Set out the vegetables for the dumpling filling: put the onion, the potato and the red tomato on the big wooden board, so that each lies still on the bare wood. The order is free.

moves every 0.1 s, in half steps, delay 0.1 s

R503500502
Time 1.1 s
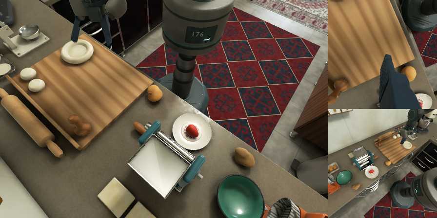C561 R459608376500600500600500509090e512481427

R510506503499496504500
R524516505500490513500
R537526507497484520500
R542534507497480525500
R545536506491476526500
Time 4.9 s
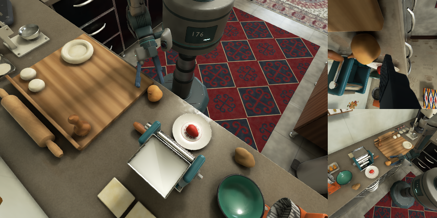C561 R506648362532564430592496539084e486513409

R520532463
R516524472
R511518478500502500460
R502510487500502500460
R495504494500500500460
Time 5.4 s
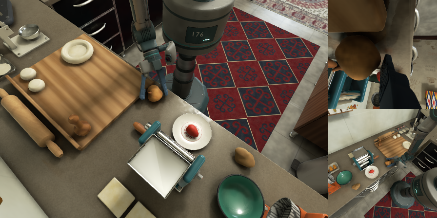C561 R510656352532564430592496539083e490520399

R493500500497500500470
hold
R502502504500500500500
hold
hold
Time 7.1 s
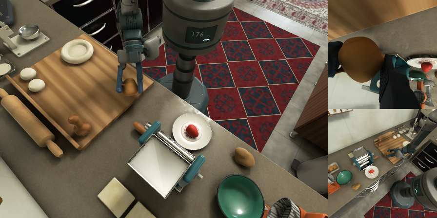C561 R485641345510562422600496509061e492507409

R422500484498540503500
R420504483499540502500
R419506482499538502500
R420512483499536502500
R426520485499530502500
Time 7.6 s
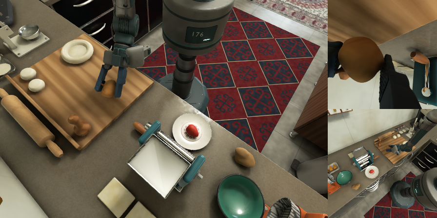C561 R462640340480561424596496471061e492509407

R435528487499524502500
R454534491499516502500
R472534494
R488522499
hold
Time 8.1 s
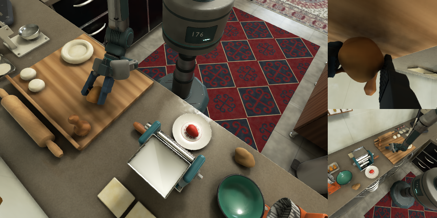C561 R447647336467561428589495455061e489517403

hold
R503500502
hold
R502506501
R502510501
R503512502
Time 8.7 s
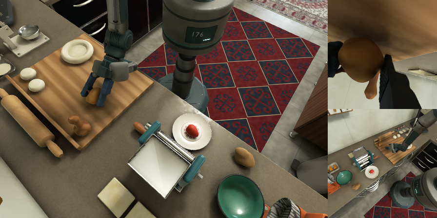C561 R446649336466561428589496455061e488518403

R502512504
R502512504
R502512504
R503500502
hold
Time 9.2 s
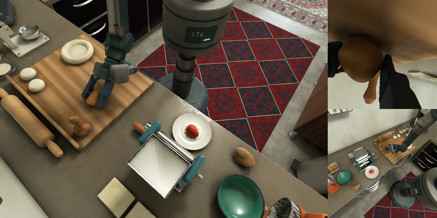C561 R446651336466560428589496455061e487521402

hold
hold
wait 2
R502498504500500500527
hold
hold
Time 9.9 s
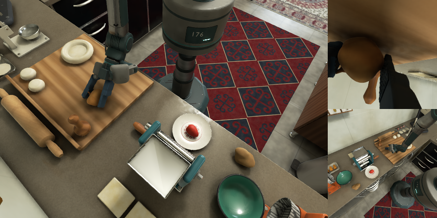C561 R446651336466561428589496455061e487520402

hold
R502502501
hold
hold
R503500502
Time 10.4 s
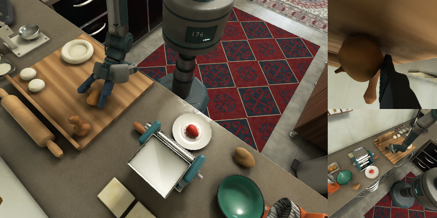C561 R446651336466561428589496455088e487520402

hold
hold
R511488508
R519476514
R526456529
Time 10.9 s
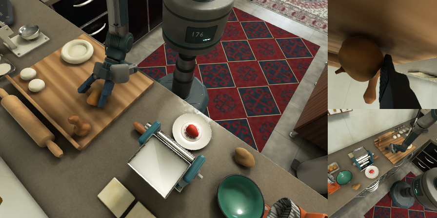C561 R447650337466561428589496455088e487520402

R531446538
R555446533499490502500
R583456519500476500500
R596470504500466500500
R598484495500464500500
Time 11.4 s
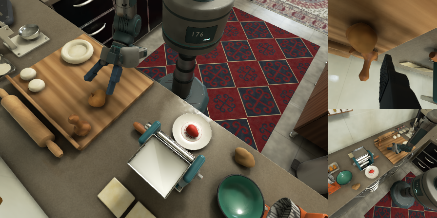C561 R459638343471560426592496461088e493507407

R592494491500462500500
R587498487500460500472
R581500488500460500500
R580502490498460499500
R577502490498460499500
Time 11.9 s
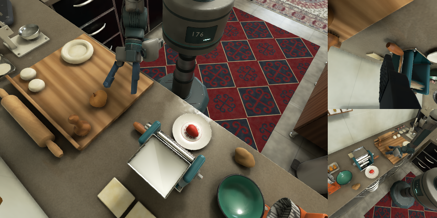C561 R481636341496561421600497493074e497503407

R576502489500460500500
R576502489500460500500
R577502490501460498500
R577504490501460498500
R578504488500460500500
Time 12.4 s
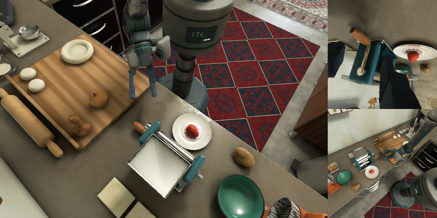C561 R500636337523561424596497527060e500504404

R582508486498462499500
R584510485498462499500
R583516482500466500500
R577522480500470500500
R565530479500476500500
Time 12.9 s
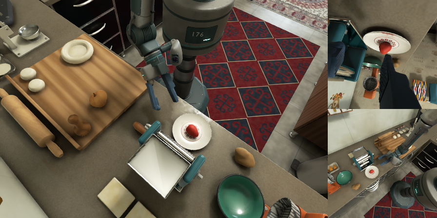C561 R520638333547561436582497557060e505507397

R547532480498484499500
R526522489498492499500
hold
hold
R500500503
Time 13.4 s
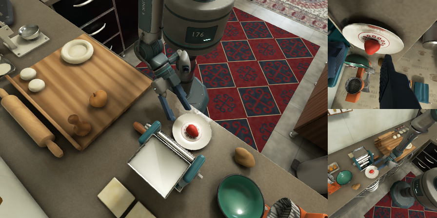C561 R531643329555560442574497567060e509513390

R504502498
R518514483
R534526468
R544534458
R542532457
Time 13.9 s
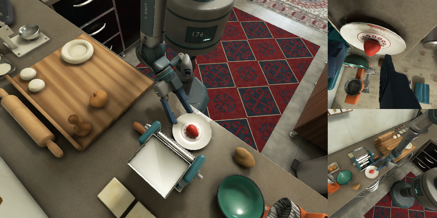C561 R533646325555560442574496567060e511516387

R537530463
R533526469
R527522477
R520516483500502500474
R508508489
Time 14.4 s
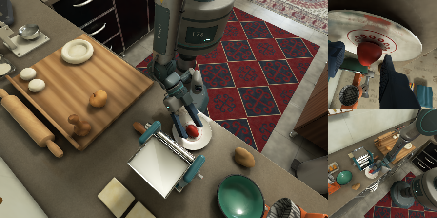C561 R542653315555560442574496567060e518523380

R496502492
hold
hold
R503502502499500502495
hold
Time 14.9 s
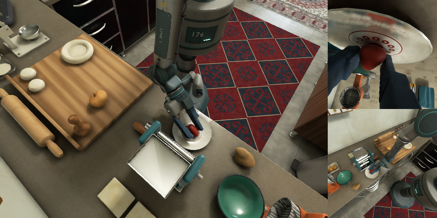C561 R542654313555560442575496566036e518525379

hold
hold
R488486516
R475472531500502500500
R453458547500510500500
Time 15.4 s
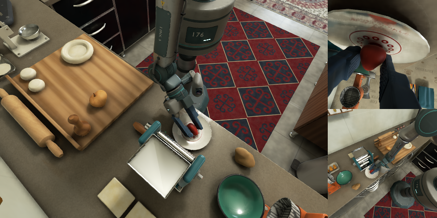C561 R541653315554560441575497566035e518524380

R441454556500518500500
R429454559500528500500
R423462560500534500500
R420472558503538500500
R421480553503538500500
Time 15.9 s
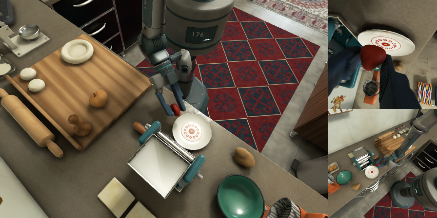C561 R523642329540560431588497548035e510511391

R423488547500538500500
R422496544499540502500
R422500544502540501500
R423500543502540501500
R421502543502540501500
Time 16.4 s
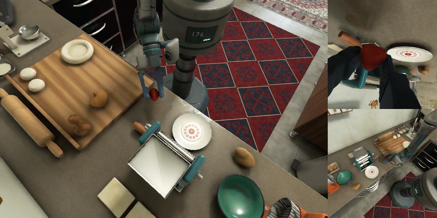C561 R505639339517561423598496519035e502506401

R419502545500540500500
R417502545500540500500
R414504548502540501500
R411510549502538501500
R413518550502536501500
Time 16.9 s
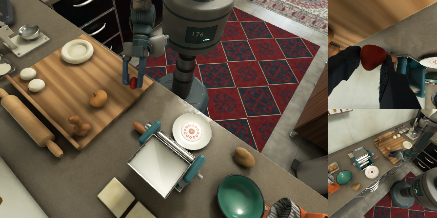C561 R481640352488562423598496481035e495505407

R424528546500530500500
R440536538500522500500
R461538526500514503500
R478536516
R491524508
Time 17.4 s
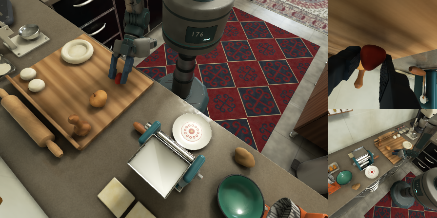C561 R465647361473562427593497463035e486512411

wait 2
R503500502
hold
R503504502
R502506501
R502508501
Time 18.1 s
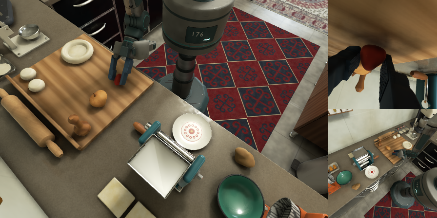C561 R464649361472562427593497462035e484515410

R500508503
R502508504
R502508504
R503508502
R502508501
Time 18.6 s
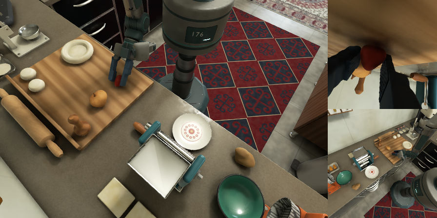C561 R464651361472562427593497462035e483517410

R503500502
hold
hold
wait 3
R500500503500500500527
hold
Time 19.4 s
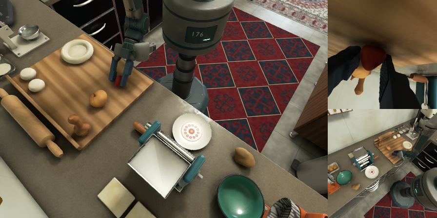C561 R464652361472562427593497462035e483517410

R502500501
hold
hold
hold
R510490510
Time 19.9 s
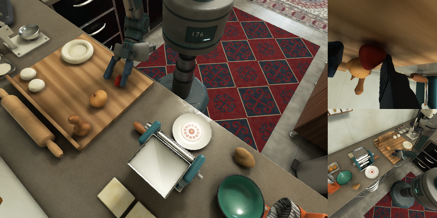C561 R464652361472562427593497462062e483517410

R521474518
R526452532
R533438537
R558442516498492499500
R588458486498484499500
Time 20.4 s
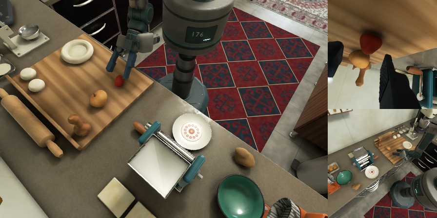C561 R469643367472562427592497462062e486508414

R605478459498478499500
R609490447497476500500
R607496440497472500500
R605500439498468499515
R605500439497466498500
